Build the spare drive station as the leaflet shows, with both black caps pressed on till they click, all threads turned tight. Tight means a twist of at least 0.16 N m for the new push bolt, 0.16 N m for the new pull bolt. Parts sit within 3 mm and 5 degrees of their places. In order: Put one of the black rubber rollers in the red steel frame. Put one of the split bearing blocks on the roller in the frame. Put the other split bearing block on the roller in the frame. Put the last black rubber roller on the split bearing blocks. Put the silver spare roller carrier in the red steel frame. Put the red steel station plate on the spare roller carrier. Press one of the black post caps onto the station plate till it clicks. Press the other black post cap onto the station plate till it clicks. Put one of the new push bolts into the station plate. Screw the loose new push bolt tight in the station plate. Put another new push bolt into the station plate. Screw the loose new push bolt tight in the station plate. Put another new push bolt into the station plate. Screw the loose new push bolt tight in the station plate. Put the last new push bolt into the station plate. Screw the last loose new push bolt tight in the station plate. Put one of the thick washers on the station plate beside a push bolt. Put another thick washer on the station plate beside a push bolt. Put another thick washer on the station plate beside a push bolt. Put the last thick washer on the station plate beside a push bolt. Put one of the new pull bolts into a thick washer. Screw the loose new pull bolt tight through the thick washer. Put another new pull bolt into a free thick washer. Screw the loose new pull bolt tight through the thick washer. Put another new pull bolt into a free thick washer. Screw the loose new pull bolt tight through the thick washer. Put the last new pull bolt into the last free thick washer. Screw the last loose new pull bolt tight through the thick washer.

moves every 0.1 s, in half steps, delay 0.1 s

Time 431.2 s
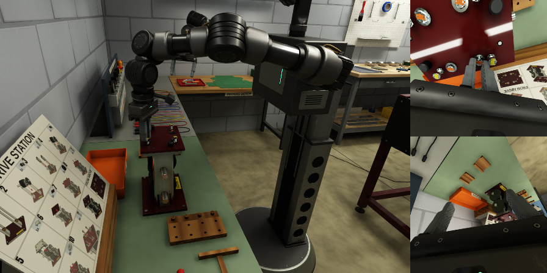C526 R472571573485588455595500469100e515518655 L453595438500600500472500404012e513513427

L502500502500550500500
L504500504500594500500
L504500504500624500500
L506500504500632500500
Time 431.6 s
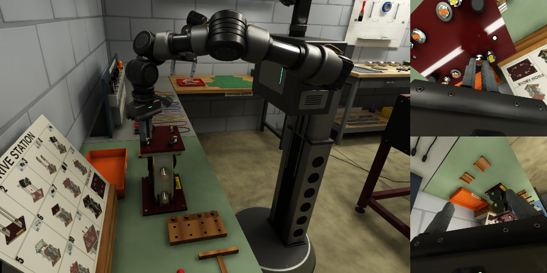C526 R472571573485588455595500469100e515518655 L454595439500600500437500422012e514512427

L506500502500634500500e504486498
L508500502500634500500e504492494
L508500500500634500500e502498492
L508500498500632500500e504496492
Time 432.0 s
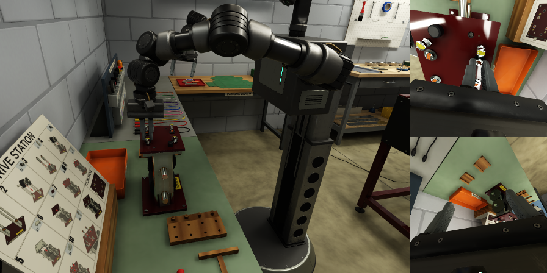C526 R472571573485588455595500469100e515518655 L455595439500600500400500498012e514509427

L508500496500634500500e502498492
L506500496500626500510e502500492
L504500496500584500508
L502498498500538500500
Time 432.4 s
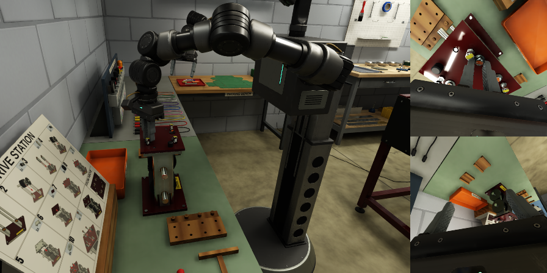C526 R472571573485588455595500469100e515518655 L456595439500600500426500567017e515508425

hold
L498498500500492500500
L496500502500450500500
L494500502500406500500
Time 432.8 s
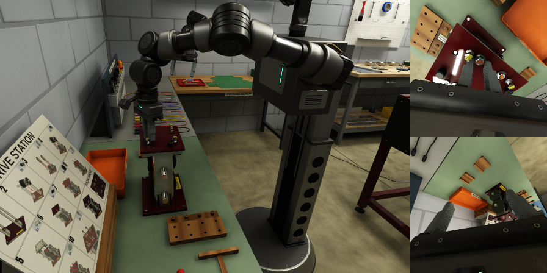C526 R472571573485588455595500469100e515518655 L456595439500600500435500576020e515508425

L496500502500376500500
L494500502500370500500e492518506
L494500502500368500500e494508510
L494500500500368500500e496500512
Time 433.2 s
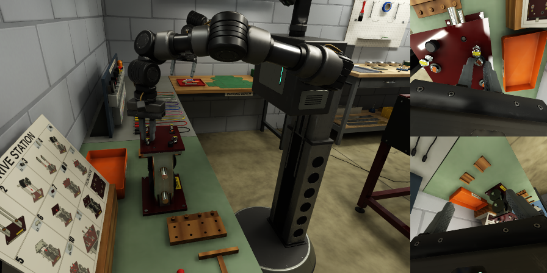C526 R472571573485588455595500469100e515518655 L455595439500600500400500508020e514513425

L496498498500366500500e496504508
L496500496500368500500e496502508
L496500496500368500500e498502504
L496500494500376500500e498504502
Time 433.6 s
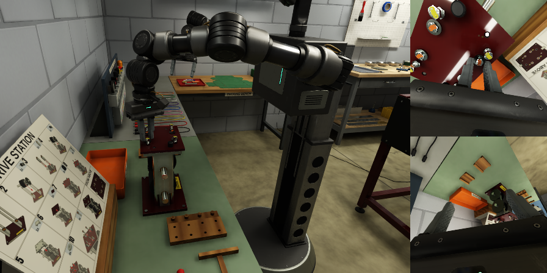C526 R472571573485588455595500469100e515518655 L454595439500600500430500429020e514513426

L498500496500414500500
L500500498500460500488
L500500500
hold
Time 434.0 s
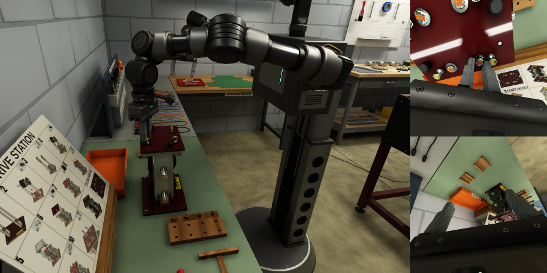C526 R472571573485588455595500469100e515518655 L453595438500600500472500404013e513514426

hold
L500500500500510500500
L502500502500550500500
L502500504500594500500e506474506
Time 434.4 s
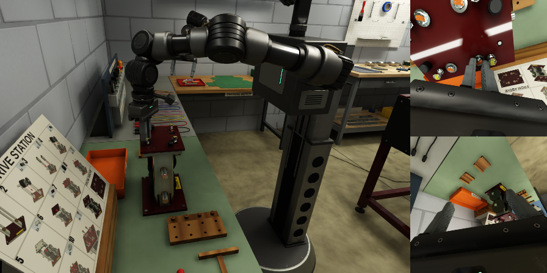C526 R472571573485588455595500469100e515518655 L453595438500600500468500405012e513514426

L504500504500624500500
L506500504500632500500e506476504
L506500502500634500500e504488496
L508500502500634500500e502496494
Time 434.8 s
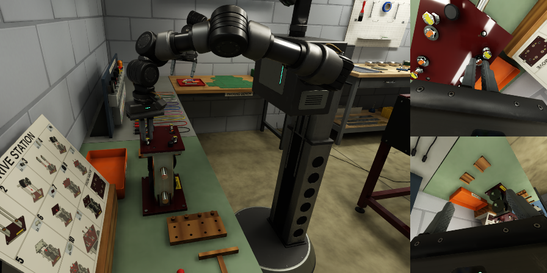C526 R472571573485588455595500469100e515518655 L454595439500600500416500446012e514509427

L508500500500634500500e502498492
L508500498500632500500e502498492
L506500498500634500500e502496494
L506500496500626500510e502498494
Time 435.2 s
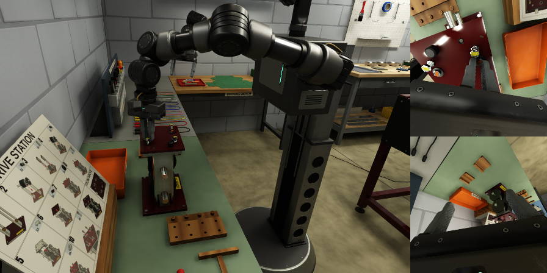C526 R472571573485588455595500469100e515518655 L455595439500600500405500530012e515509426

L504500498500586500508
hold
hold
L500498498500492500500
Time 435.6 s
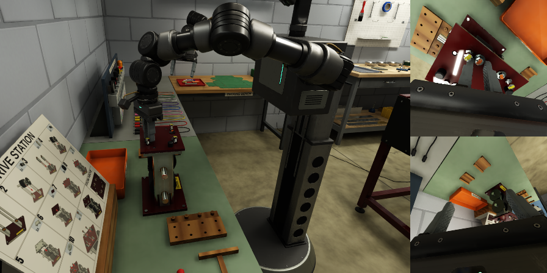C526 R472571573485588455595500469100e515518655 L456595439500600500438500578020e515508425

L498500500500452500500
L496500502500406500500
L494500504500374500500
L494500502500368500500e494520502
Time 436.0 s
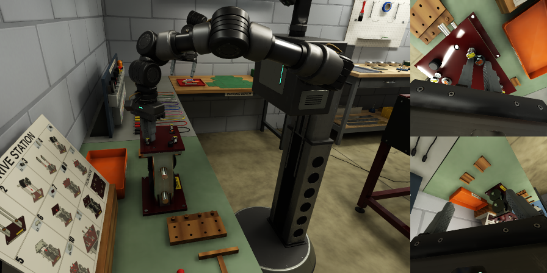C526 R472571573485588455595500469100e515518655 L456595439500600500413500549020e515510425

L494500500500366500500e496506508
L494500500500368500500e496502510
L494498498500368500500e496502510
L496500496500368500500e496506506
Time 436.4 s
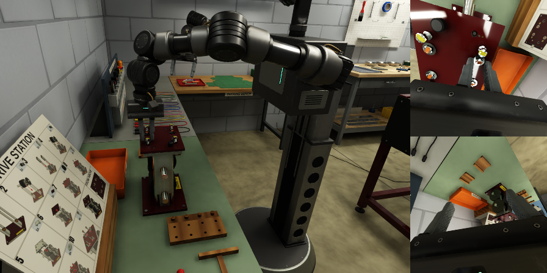C526 R472571573485588455595500469100e515518655 L454595439500600500407500464020e514513426

L496500496500368500500e498504504
L498500496500374500500e498500504
L498500496500414500500
L500500498500462500488
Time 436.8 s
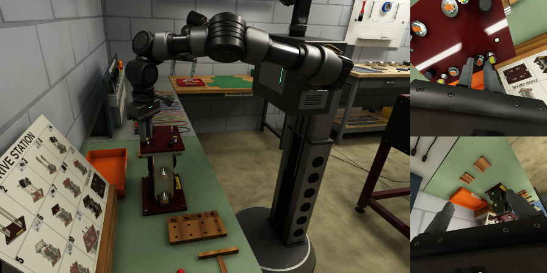C526 R472571573485588455595500469100e515518655 L453595438500600500464500407020e513513427

hold
hold
hold
hold
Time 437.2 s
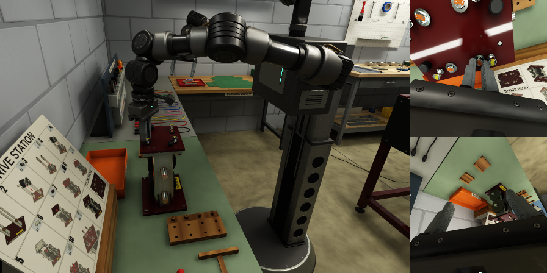C526 R472571573485588455595500469100e515518655 L453595438500600500472500404012e513513427

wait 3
L502500502500548500500
L502500504500596500500e506474506
L504500504500628500500
L506500504500632500500e506480502
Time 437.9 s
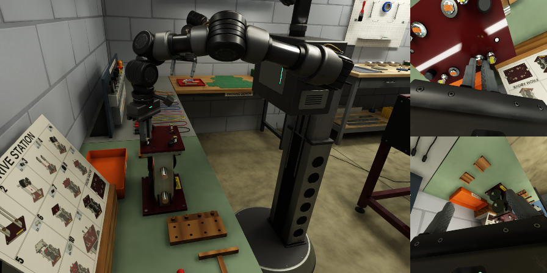C526 R472571573485588455595500469100e515518655 L454595438500600500446500416012e514511427

L506500502500634500500e504494494
L506500502500632500500e502500492
L508500500500634500500e502498492
L508500498500634500500e502498492
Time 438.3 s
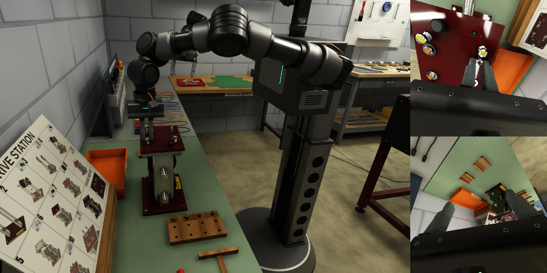C526 R472571573485588455595500469100e515518655 L454596439500600500403500476012e515509427

L506500498500634500500e502496494
L506500496500624500510
L504500498500584500508e502496498
L502500498
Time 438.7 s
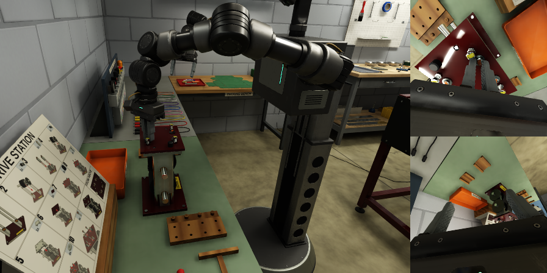C526 R472571573485588455595500469100e515518655 L456596439500600500426500567015e515508425

hold
L498500498500492500500
L498500500500452500500
L496500502500406500500
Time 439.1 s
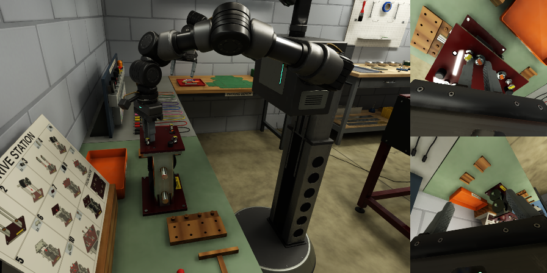C526 R472571573485588455595500469100e515518655 L456596439500600500437500578020e515508425

L496500504500374500500
L494500502500366500500e492522504
L494500500500368500500e494510508
L494498500500368500500e496502510
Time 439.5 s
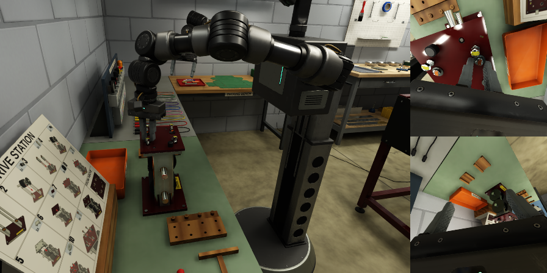C526 R472571573485588455595500469100e515518655 L455596439500600500402500518020e514513425

L496500500500368500500e496504508
L496500498500366500500e498502506
L496500496500368500500e498504504
L496500494500376500500e498504504
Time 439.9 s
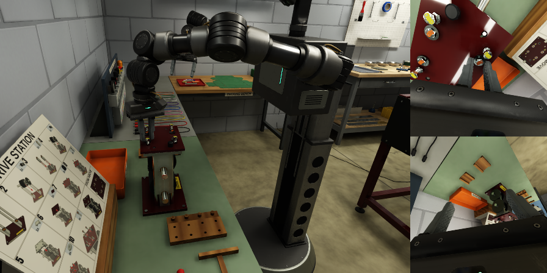C526 R472571573485588455595500469100e515518655 L454596439500600500423500436020e513513426

L498500496500414500500
L500500498500462500488
L500500500500492500500
hold
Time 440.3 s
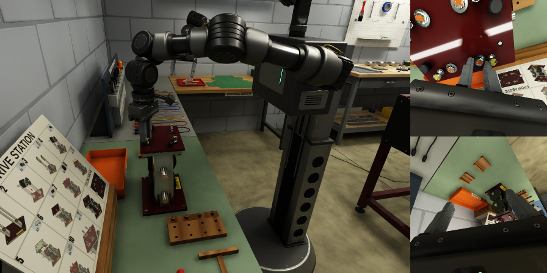C526 R472571573485588455595500469100e515518655 L454596438500600500472500404020e513514427

hold
L500500500500508500500
L502500502500548500500
L502500504500594500500
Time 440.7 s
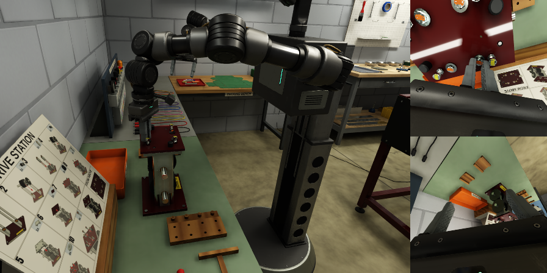C526 R472571573485588455595500469100e515518655 L453596438500600500471500404012e513514427

L504500504500626500500
L506500504500634500500
L506500502500632500500e504484498
L508500502500632500500
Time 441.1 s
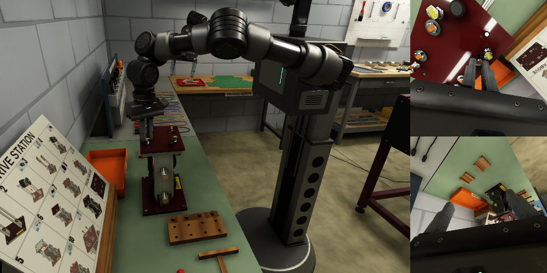C526 R472571573485588455595500469100e515518655 L454596439500600500416500446012e514510427

L508500500500634500500e502494494
L508500498500634500500e502498492
L506500498500634498500e502504492
L506500496500624498510e502502494
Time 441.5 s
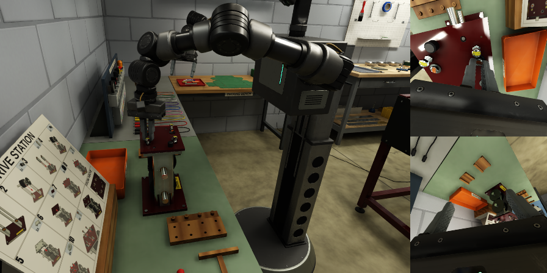C526 R472571573485588455595500469100e515518655 L455596439500600500405500530012e515508426

L504500498500584500508
L502500498500538500500
hold
L500498498500492500500
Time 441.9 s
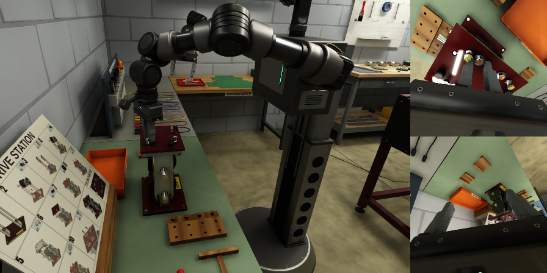C526 R472571573485588455595500469100e515518655 L456596439500600500437500577020e515508425

L498498500500450500500
L496500502500406500500
L494502504500376500500
L494500502500368500500e492520504
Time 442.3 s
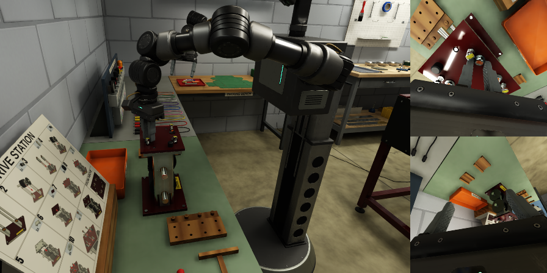C526 R472571573485588455595500469100e515518655 L456596439500600500419500558020e515510425

L494500500500366500500e496508506
L494500500500368500500e498500508
L494500498500366500500e496502510
L494498498500366500500e498500508
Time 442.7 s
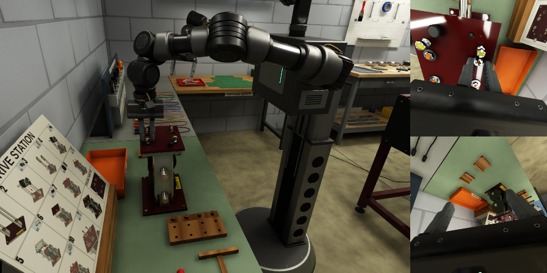C526 R472571573485588455595500469100e515518655 L454596439500600500403500475020e514513425

L496500496500368500500e498504504
L498500496500376500500e498502504
L500500496500416500500
L500500498500462500488
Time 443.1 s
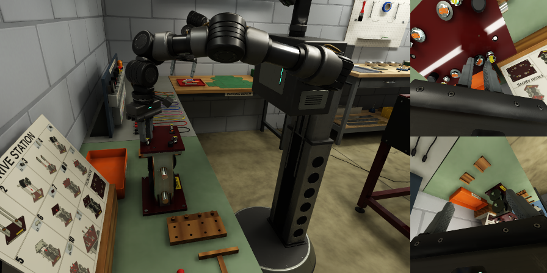C526 R472571573485588455595500469100e515518655 L453596438500600500456500410020e513513426

hold
hold
hold
hold
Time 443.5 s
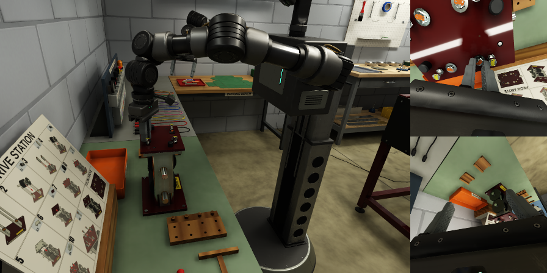C526 R472571573485588455595500469100e515518655 L453596438500600500472500404013e513514426

hold
L500500500500508500500
L502500502500548500500
L502500504500594500500
L504500504500624500500
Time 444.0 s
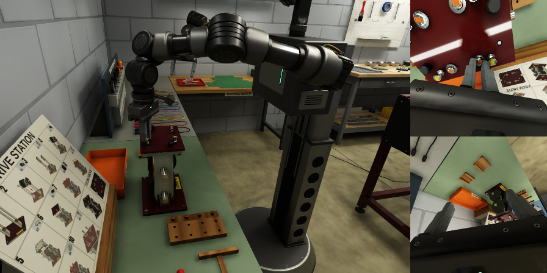C526 R472571573485588455595500469100e515518655 L453596438500600500463500407012e513513427

L506500504500630500500
L506500502500632500500e504484500
L508500502500634500500e502492496
L508500500500634500500e502498492
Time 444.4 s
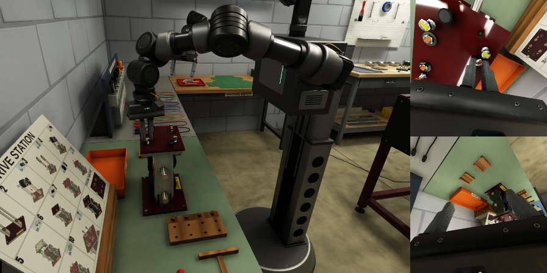C526 R472571573485588455595500469100e515518655 L454596439500600500411500455012e514509427

L508500498500632500500e502500492
L506500498500632500500e502500494
L506500496500624500510
L504500498500584500508e502496496
